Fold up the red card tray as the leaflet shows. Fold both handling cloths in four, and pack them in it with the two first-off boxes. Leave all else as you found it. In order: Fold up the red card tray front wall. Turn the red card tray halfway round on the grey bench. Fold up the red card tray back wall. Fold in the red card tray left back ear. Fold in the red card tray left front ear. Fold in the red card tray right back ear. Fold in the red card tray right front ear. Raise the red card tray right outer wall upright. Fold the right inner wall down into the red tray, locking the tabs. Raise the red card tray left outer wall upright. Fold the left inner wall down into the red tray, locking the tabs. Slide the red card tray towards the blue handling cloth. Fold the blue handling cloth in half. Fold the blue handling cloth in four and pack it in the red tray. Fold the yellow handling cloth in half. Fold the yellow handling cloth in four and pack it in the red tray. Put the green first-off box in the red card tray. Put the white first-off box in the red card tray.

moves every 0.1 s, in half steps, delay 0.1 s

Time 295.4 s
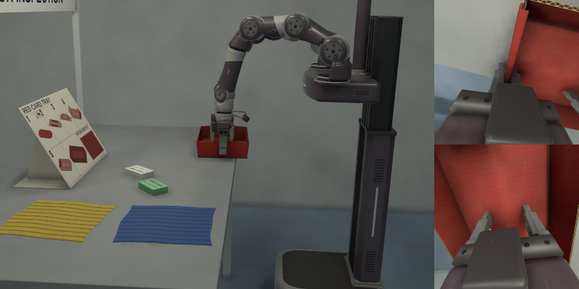C515 R505644779499597475400500504070e538527799 L506642737499599490504510599015e532520737

L501508494
L501510494
L501512494
hold
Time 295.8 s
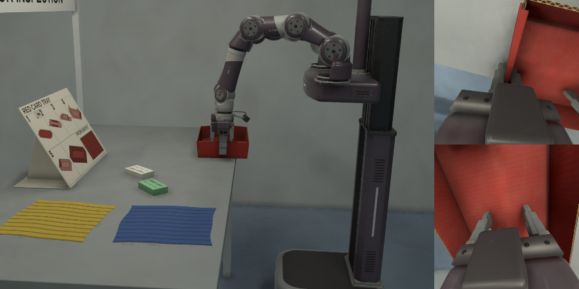C515 R505644779499597475400500504070e538527799 L506642737498599490504510599015e532520737

hold
L503510497496500498500
L503506499502500496500
L502504501503500497500
L502502501503500497500
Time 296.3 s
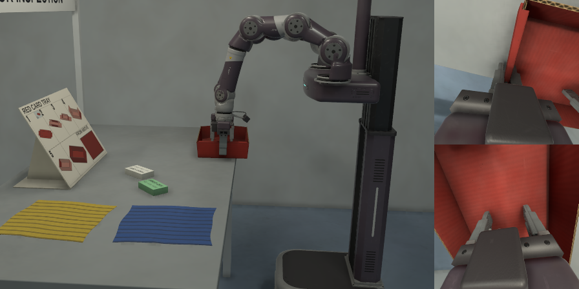C515 R505644779499597475400500504070e538527799 L506642738498600492504508600014e531520736

L502502501501500498500
hold
hold
L502502501501500498519
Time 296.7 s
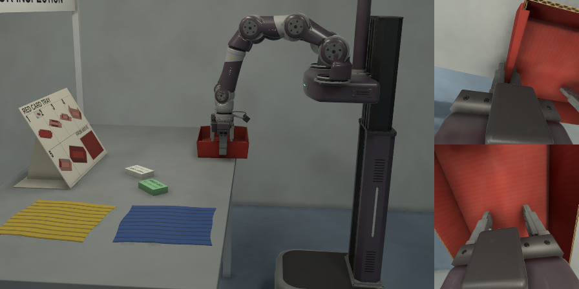C515 R505644779499597475400500504070e538527799 L506642738499600496504504600013e531519735

L501500503503500499500
L501500503503500499500
L499498502503500499500
hold
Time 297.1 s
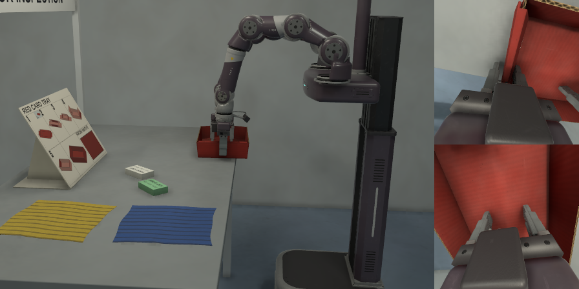C515 R505644779499597475400500504070e538527799 L506642739499600499504501600032e531519734

hold
hold
L502498490489500499500
L501496483478500501500
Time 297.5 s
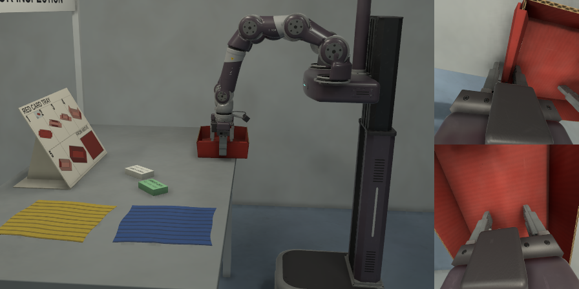C515 R505644779499597475400500504070e538527799 L506642739500600500504500600032e531519734

L501494483476500500500
L500494485479500502500
L500496485487500500500
L501498487
